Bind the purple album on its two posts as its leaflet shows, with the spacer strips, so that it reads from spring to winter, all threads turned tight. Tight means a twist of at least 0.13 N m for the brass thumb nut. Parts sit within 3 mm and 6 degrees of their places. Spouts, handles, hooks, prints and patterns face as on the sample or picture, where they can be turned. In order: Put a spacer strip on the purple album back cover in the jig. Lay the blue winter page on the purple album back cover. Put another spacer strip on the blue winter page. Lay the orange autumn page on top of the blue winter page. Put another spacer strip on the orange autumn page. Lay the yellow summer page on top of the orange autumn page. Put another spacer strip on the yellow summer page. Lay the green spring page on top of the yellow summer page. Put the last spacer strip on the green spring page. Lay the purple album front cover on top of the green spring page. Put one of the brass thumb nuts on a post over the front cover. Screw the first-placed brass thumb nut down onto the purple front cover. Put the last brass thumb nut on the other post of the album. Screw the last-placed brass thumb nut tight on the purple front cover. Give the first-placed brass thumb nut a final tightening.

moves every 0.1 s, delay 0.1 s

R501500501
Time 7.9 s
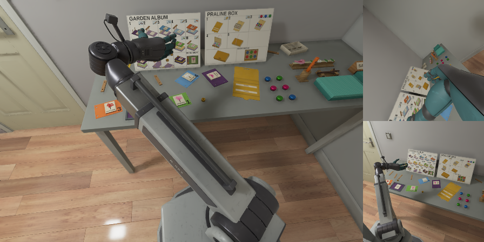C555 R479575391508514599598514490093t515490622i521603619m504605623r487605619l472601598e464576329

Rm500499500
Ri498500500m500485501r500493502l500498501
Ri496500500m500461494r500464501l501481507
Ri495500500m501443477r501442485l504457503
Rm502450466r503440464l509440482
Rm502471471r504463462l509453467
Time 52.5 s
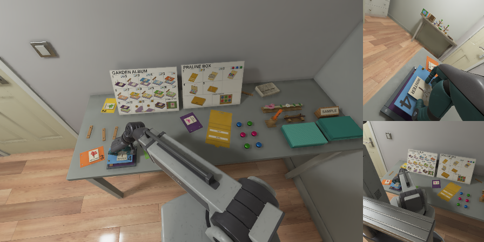C555 R423706337501600495401500489021t516519607i517576605m507533570r492529564l483531556e468648331

R500505501
R500509501
R501511500
R501512501
R501512501
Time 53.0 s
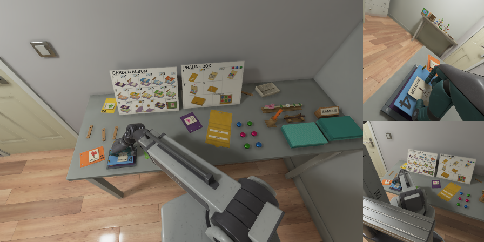C555 R423710337501600495401501489021t516519607i517576605m507533570r492529564l483531556e467652331

R501510501
R501506501
hold
hold
hold
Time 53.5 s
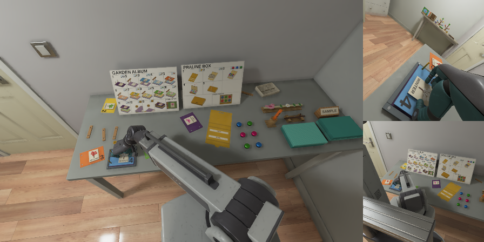C555 R423713337501600495401501489021t516519607i517576605m507533570r492529564l483531556e467654331

Rt500505499i500495499r500500499
Rt500500501i500500499r500499500l500499500
Rt500499500i500501500r499500500l499500500
Rr500501500l500501500
Rt500498500i500502500r500501500l501501500
R500499501t499497501i499503502m500500502r500500501l501500502
Rm500500504r500500503l500500502
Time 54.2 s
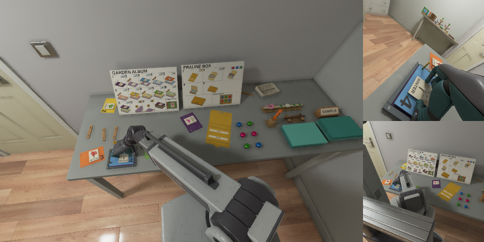C555 R423713337501600495401501489024t516517607i517579605m507533570r492529565l482531557e467654331

Rt500498500m499501510l500500507
Rm499502511r500500503l500501509
R501499501m499503510r500499506l500500505
R501498501m500503507r500500506l501500506
Rl501500505
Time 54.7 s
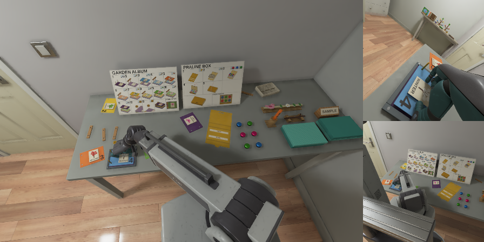C555 R423713337501600495401501489027t516515607i516580607m506535583r492529572l482531564e467654331

R501495500i499500500r500501503
R501489500m500500501r499501502
R501481501t501504499i501497499m500500501r499502503l500502503
R500474501t501507497i501493498
R497474508t501509497i501490499r500501501
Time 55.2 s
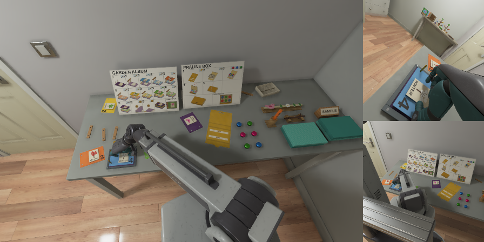C555 R423707337501600495401501489025t516517607i516578606m506536587r491531578l482532570e468648331

R490481521499501500500t500503499i500499499
R483491535499502500500t500504499i500497499m500499498r500499498l501500499
R477501544499503500500t500501500i500497500m499500500r500500499l501500500
R475506548499503501500t501503499i501495500m500500501
R475508549499503501500t501500500i500499500m500501501l500500501
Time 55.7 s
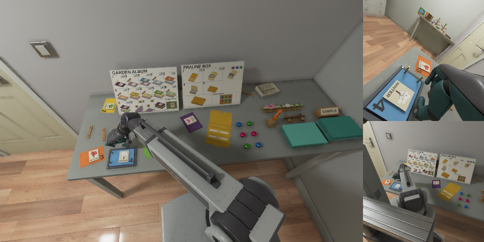C555 R415702351501600494400501492014t517524604i517571605m506536586r491531578l482532570e458646347

R476507548t501504499i501496499m500500499r500499498l500500499
R477507546500502500500t500501500i500499500m500501500r500500499l500500501
R480506539500503500500i500498500m500500501l501500500
R484505531t500504499i500495499m500499498r500499497l501500498
R491502520500501501500t500501500i499500500m500500501r500500501l500500501
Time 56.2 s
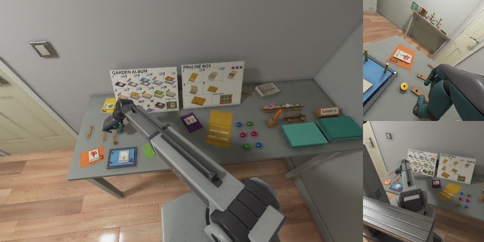C555 R403705374501600492400501496011t517527604i518568605m506536587r491531578l482532570e447649367

R497501509i500501500r500500501
R500500502t500498501m500501501
hold
Rt500499500
hold
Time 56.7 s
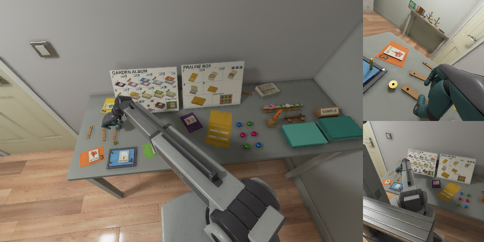C555 R401706377500600492400500497010t517527604i518568605m506536586r491531578l481532571e446650369

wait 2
R501506495
R501513489
R500517485
R500517485
R500517489
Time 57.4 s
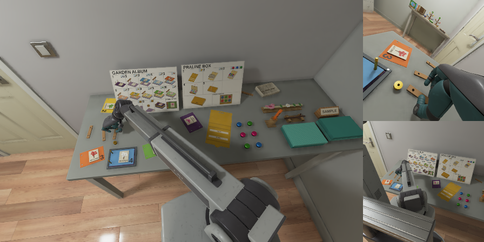C555 R401711372500600492400500497010t517527604i518568605m506536586r491531578l481532571e446655364

R501516493
R501513497
R501509499
R501504501
hold
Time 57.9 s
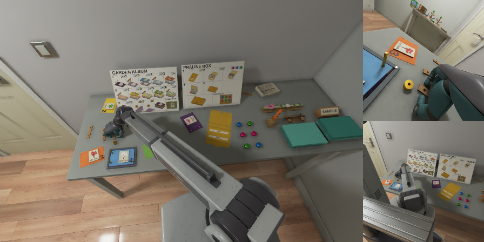C555 R401718369500600492400500497010t517527604i518568604m506536586r491531578l481532571e446660362

Ri499501501
hold
Rt500502500i500500501
R501501501t500505501i500497501
Rt500505500
R501501501i500496500
Rt500502500i500496500
Ri500496500
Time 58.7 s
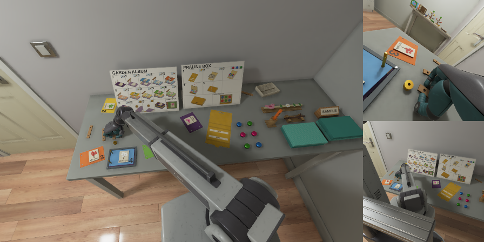C555 R401718370500600492400500497004t517532604i518565604m506536586r491531578l481532571e446660362

Rt500502500i500496500
Rt500503500i500496500
R501500501t500500499i500499499r500500499
Rt501502498i501496498m500499497r500499497l501500497
R501499501t501503498m500498496r500499496l502499496
Rt500502499i500498499m500498496r500499496
R501498501t500504499i501496499m500498496r500499496l502499496
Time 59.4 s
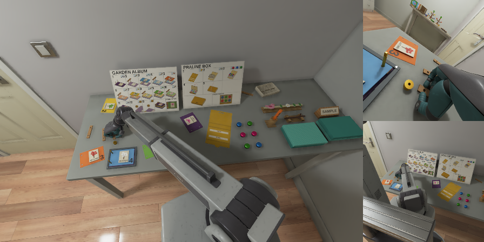C555 R401717370500600492400500497000t518533604i519561604m506535583r492530575l482531567e446660362

R501496501m500498496r500499496l501500497
R501494501m500499496r500499496
R501492501t500505498i500495498l500501498
R501490501m500500497r500500497
R501488501t501506497i501494497m500500497r500500496l501500498
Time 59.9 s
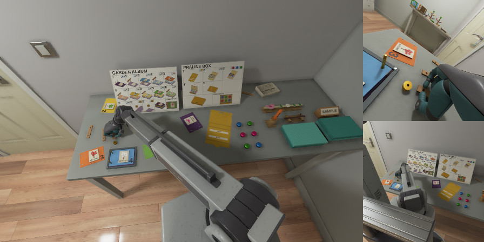C555 R401715370500600492400500497000t518534604i519560604m506533578r492529571l483531563e446657362

R500487501t501507496i502493496m500499496r500500496l501500498
R500491501t501508496i502492496m500499496r500499496l501500497
R500496500i501492495m500499496r500499496l501500497
hold
Rm500500498r500500497
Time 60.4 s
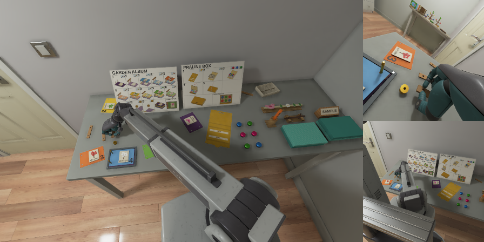C555 R401711370500600492400500497000t518534605i519560604m507532572r492528566l483531558e446654362

R501498499
R502492492499500499500
R503484482
R505477471
R506473463499500499500
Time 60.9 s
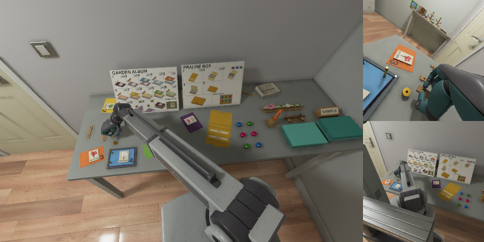C555 R402706364501600492400501497000t518534605i519560604m507532571r492528565l483531557e447649355

R506476457
R506483455499499498500
R506492455t499508495m500500499r499501498l500500499
R506499458498499499500
R505503467
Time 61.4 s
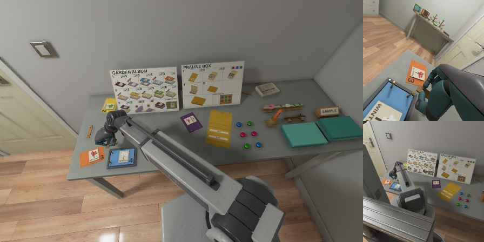C555 R405698342504600491400503496000t518534605i519560604m507532570r492529564l483531557e450642335

R504504477499500499500
R502503488
hold
R501500501499499500500
hold
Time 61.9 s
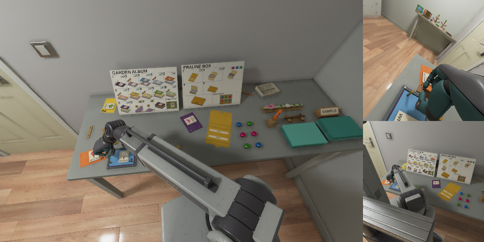C555 R406699333505599490400504496000t518534605i519560604m507532570r492529564l483531556e451642330

hold
hold
hold
R502503495499499498500
R503507490498498497500
R503509489497497496500
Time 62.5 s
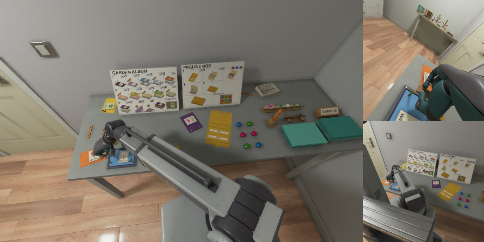C555 R407701331507599488400507494000t518534605i519560604m507532570r492529564l483531556e450643329

R502509492
R501505496499499498500
hold
hold
hold
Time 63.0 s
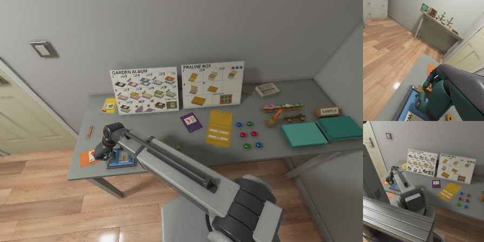C555 R407703328511599487401510492000t518534605i519560604m507532570r492529564l483531556e449645328

R500501501
R500502501
R501503501
R501503501
R501504501t500509494i501492496r500500499l501500501
R500504501
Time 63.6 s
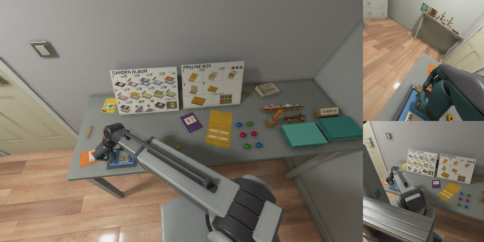C555 R407705328511599487401510492000t518534605i519560604m507532570r492529564l483531556e449646328

hold
hold
hold
R501501500498500500500
R502502500496499500500
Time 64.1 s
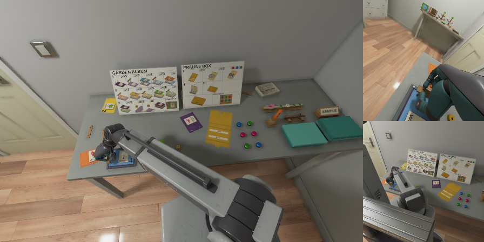C555 R407705328511598485401510491000t518535605i519560604m507532570r492529564l483531556e449647328

R502502501
R501501502
R500500502
R499501501
hold
